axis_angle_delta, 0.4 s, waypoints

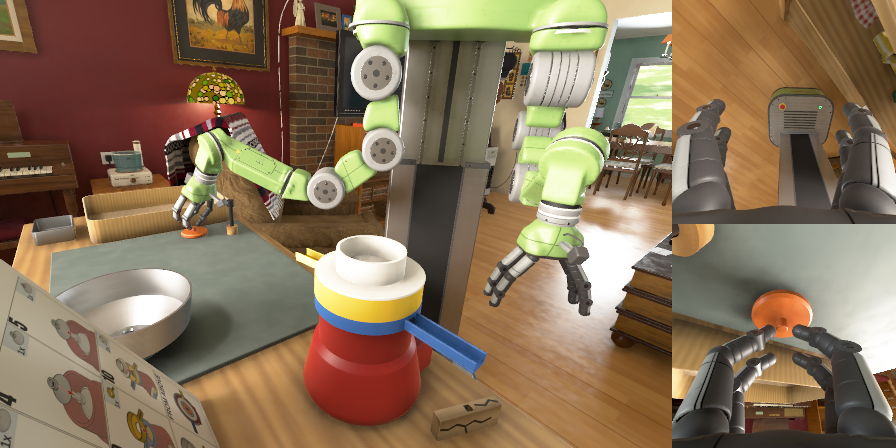R 68 -712 53, -12 -46 -88, 97 -26 0, 18, tips 19 -16 147, 18 17 146, -18 18 146, -18 -18 146. L 368 122 73, 0 0 -100, 0 -100 0, 126, tips 18 74 147, 18 -74 147, -18 -74 147, -18 74 147. Base. Camera 941 -176 395, -93 -11 -34, -13 99 4

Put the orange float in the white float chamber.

right position: -0.1 -0.1 -0.8; rotation: -1.00 0.08 0.02 0.6; gripper: 0.6; thumb: -0.1 0.5 0.0; index: 0.0 -0.4 0.1; middle: 0.0 -0.6 0.0; ring: 0.0 0.6 0.0
left position: 0.0 0.0 0.0; rotation: -0.69 0.72 0.00 0.1
base: 0.0 0.0 0.0
